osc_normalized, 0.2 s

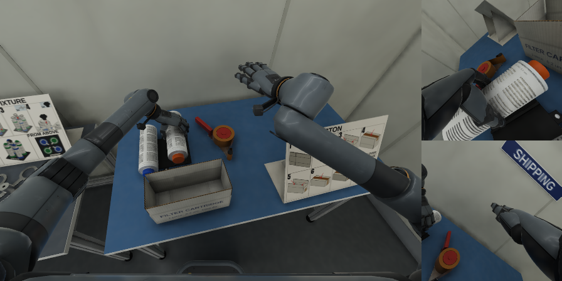R 580 -129 1161, 40 10 -91, 88 23 41, 28, tips 59 103 74, 33 143 96, 6 153 102, -22 144 97. L 643 161 903, 0 1 -100, -21 98 1, 75, tips 17 -3 124, 28 -94 126, 6 -94 124, -17 -94 121. Base. Head 0 52. Camera 127 0 1518, 62 0 -78, 0 -100 0

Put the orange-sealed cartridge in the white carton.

[0.000, 0.000, 0.000, 0.000, 0.000, 0.000, 0.42, 0.000, 0.000, 0.000, 0.000, 0.000, 0.000, 0.000, 0.000, 0.000, 0.000, 0.000, 0.000, 0.001, 0.000, 0.192, 0.000, 0.000, 0.000, -0.24, 0.000, 0.000, 0.000, 0.000, 0.000, 0.000, 0.000, 0.000, 0.000, 0.000, 0.000, 0.000, 0.000, 0.000, 0.000, 0.000, 0.000]
